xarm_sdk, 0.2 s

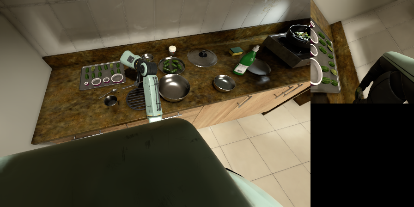R 35 733 990, 5 69 -72, -72 53 45, 9, tips 19 36 149, 21 75 151, 8 52 82, -14 49 73. Base. Head 76 58. Camera 47 67 1526, 13 51 -85, 97 -24 0
arm.set_servo_cartesian([35.4, 733.2, 990.0, 147.9, 31.3, -144.6])
arm.set_gripper_position(65)
arm.move_thumb(19.2, 36.0, 149.0)
arm.move_index(21.1, 75.3, 150.6)
arm.move_middle(8.3, 52.4, 81.7)
arm.move_ring(-13.6, 49.3, 72.7)
base.move(0.0, 0.0, 0.0)
head.move(76.1, 58.0)

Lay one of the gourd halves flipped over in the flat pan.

arm.set_servo_cartesian([80.7, 713.4, 1004.4, 145.1, 24.6, -152.4])
arm.set_gripper_position(0)
arm.move_thumb(19.6, 41.3, 148.0)
arm.move_index(21.5, 70.6, 149.6)
arm.move_middle(8.2, 52.4, 81.5)
arm.move_ring(-13.6, 49.3, 72.5)
